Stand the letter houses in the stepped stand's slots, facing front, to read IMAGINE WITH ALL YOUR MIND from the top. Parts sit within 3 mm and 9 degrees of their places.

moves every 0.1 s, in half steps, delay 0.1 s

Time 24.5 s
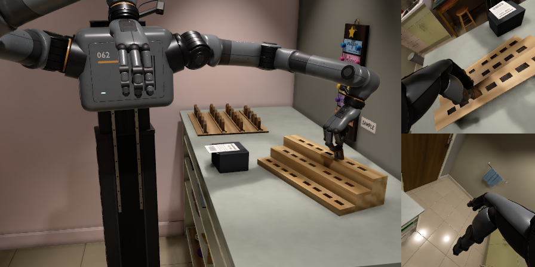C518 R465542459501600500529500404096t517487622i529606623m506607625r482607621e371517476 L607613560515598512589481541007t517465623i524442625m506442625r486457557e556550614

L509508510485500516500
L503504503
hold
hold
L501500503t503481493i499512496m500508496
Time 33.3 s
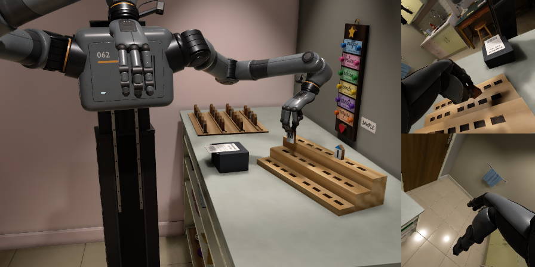C518 R465542459501600500529500404096t517487622i529606623m506607625r482607621e371517476 L577609585499600500585501553007t517464623i525440624m506442625r486457557e529564640

L509530377505518493500e574488443
L509532390508512490500e562498440
L508532409509506488500e549500446
L505528433506502490500
L503520454505500493500
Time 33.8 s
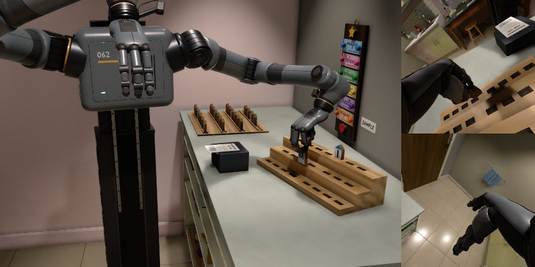C518 R465542459501600500529500404096t517487622i529606623m506607625r482607621e371517476 L579617556506600507591491541007t517464623i525440624m506442625r486457557e545563626

L501512477
L501504492499500497500
hold
L500500500
hold
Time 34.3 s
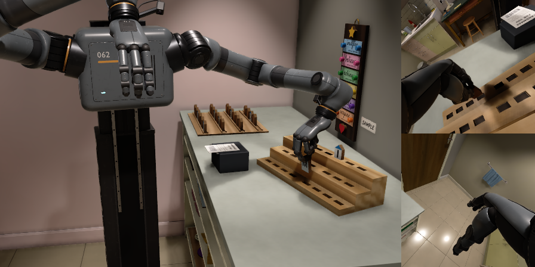C518 R465542459501600500529500404096t517487622i529606623m506607625r482607621e371517476 L580619552509599509591489541007t517464623i525440624m506442625r486457557e546563623

Lt502477491m500514493
hold
hold
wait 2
L497500501
hold
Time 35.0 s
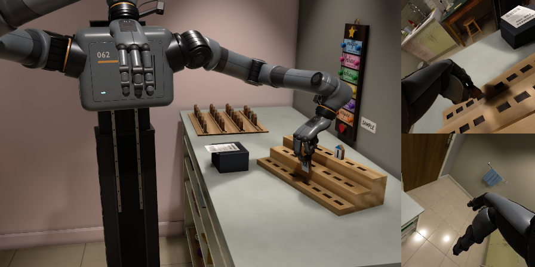C518 R465542459501600500529500404096t517487622i529606623m506607625r482607621e371517476 L580619552509599509591489541007t516464623i525441624m506442624r486457557e546563623

hold
hold
L499530497512506492500
L497556497522512483500
L494552493525510480500
L491534490521506478500
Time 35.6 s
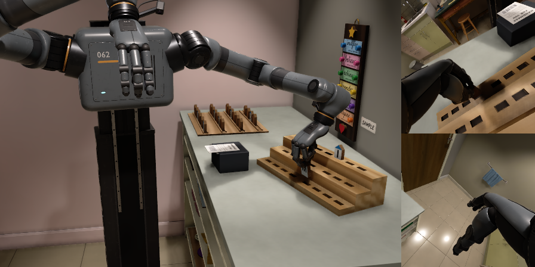C518 R465542459501600500529500404096t517487622i529606623m506607625r482607621e371517476 L579626552517597518591478534007t516464623i525441624m506442624r486457557e549562620

L490520487512502485500
L491512486
L495508490497500501500
L498506495492500505500
L505504504482498512500
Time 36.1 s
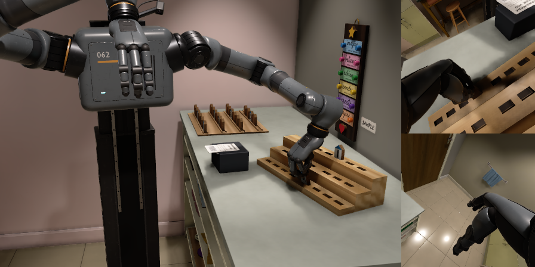C518 R465542459501600500529500404096t517487622i529606623m506607625r482607621e371517476 L578631549524594524590469531007t516464623i525441624m506442625r486457557e550562618

L511504515475496520500
L514510520472498523500
L513516522476498523500
L509518516486500514500
L504518512495500507500t505476490i499511496m500513494
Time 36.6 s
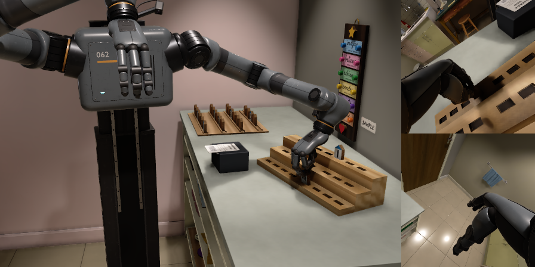C518 R464542459501600500529500404096t517487622i529606623m506607625r482607621e371517476 L580630551509600504592490537007t515464623i525442624m506441625r486457557e546567621

hold
hold
L501502509
L501482509
L499464504504496500500
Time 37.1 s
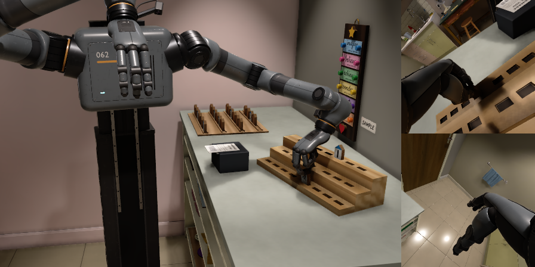C518 R465542459501600500529500404096t517487622i529606623m506607625r482607621e371517476 L580629552507600504593492537007t516464623i525441624m506441625r486457557e546566622

L492450499507494498500e505474510
L490454498508494497500
R494500498 L493466497505496498500
L497482497
hold
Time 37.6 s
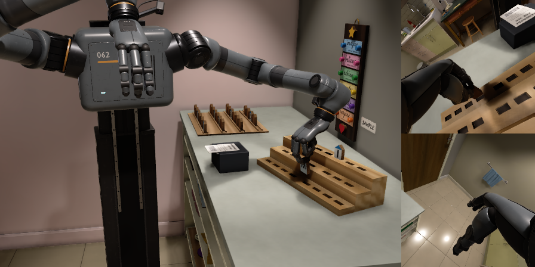C518 R465542459501600500529500404096t517487622i529606623m506607625r482607621e371517476 L578619552509599509591488541007t516464623i525441624m506441625r486457557e546562624

L500498500
hold
hold
L500500500
Lt503476491
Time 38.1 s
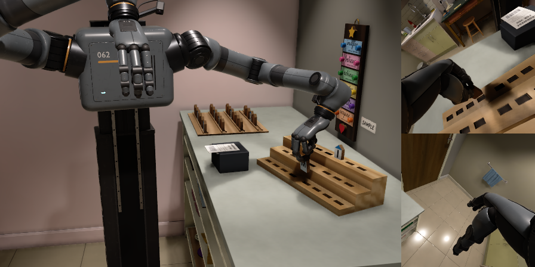C518 R465542459501600500529500404096t517487622i529606623m506607625r482607621e371517476 L578619552509599509591489540007t516464623i525441624m506441625r486457557e547562624

R502500501 L501502503
hold
hold
L501528496510502491500
R500500500 L504556491522506483500
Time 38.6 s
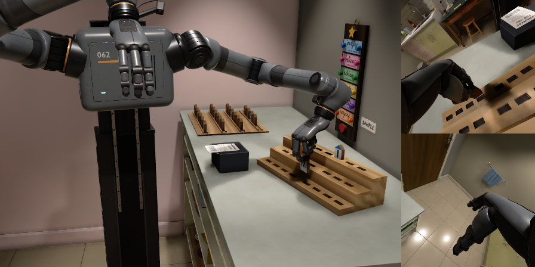C518 R465542459501600500529500404096t517487622i529606623m506607625r482607621e371517476 L579619552509599509591488540007t516464623i525441624m506441625r486457556e547562623

L499556487526506478500
L492538486521506478500
L490520487511504487500t502476490
L490510487
L493508491497498501500
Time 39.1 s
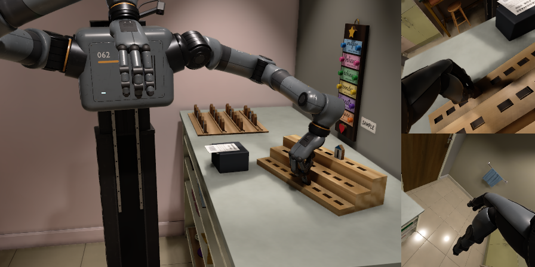C518 R465542459501600500529500404096t517487622i529606623m506607625r482607621e371517476 L578630549525593526589468532007t516464623i525441624m506441625r486457557e551560618

L498506495492498503500
L505504504482498512500
L509502514473498520500
L514506520472498523500
L514510520476500523500
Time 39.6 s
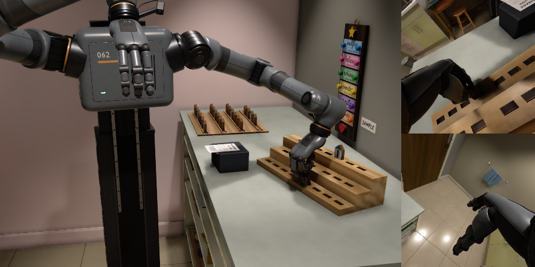C518 R465542459501600500529500404096t517487622i529606623m506607625r482607621e371517476 L579631550515598513591481538007t515464623i525440624m506441625r486457556e547564621

R500500500 L509510510486500514500
hold
L498504499499500502500
hold
Lt502482493i499510496m500510495
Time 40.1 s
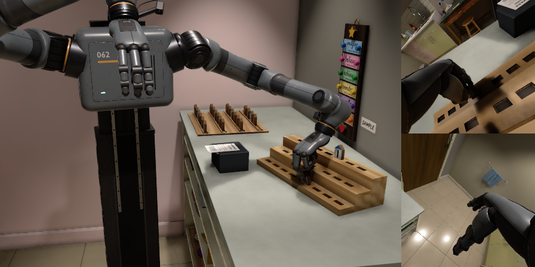C518 R465542459501600500529500404096t517487622i529606623m506607625r482607621e371517476 L580632551507600504592492539007t515464623i525441624m506441625r486457557e546566622

L500500500t500494498i500503499m500503499
L498496499t500501500i500499500m500499500
Lt500501500i500498500
Lt500501500i500498500m500498500
R500500500 L499496502t500501500i500498500m500498500
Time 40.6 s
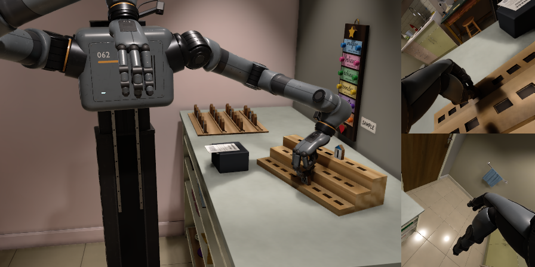C518 R465542459501600500529500404096t517487622i529606623m506607625r482607621e371517476 L580632551507600504592492539011t515467623i525439624m506440625r486457556e546566622

L500494500t500503500i500497500m500496500
R500500500 L498486499i500499500
L498474499499500504500
L501460503495500509500t501501500i500499500r500501505
L503450508493498512500t501502500i500498500m500498499r500503506e502488507
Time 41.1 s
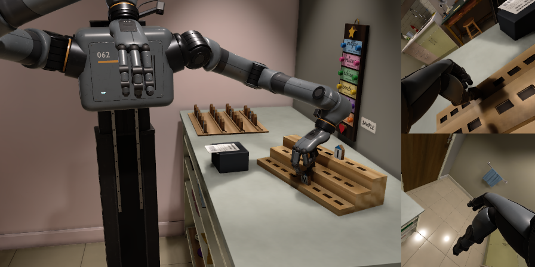C518 R465542459501600500529500404096t517487622i529606623m506607625r482607621e371517476 L580627551505600503592495539017t515470623i525437624m506436625r486457557e546565622

L503448531495484509500t501502500r500502507e487484529
L502448556499470504500r500501505
L497456585499460502500r500500504
L497464602500454500500
L498470609500452500500
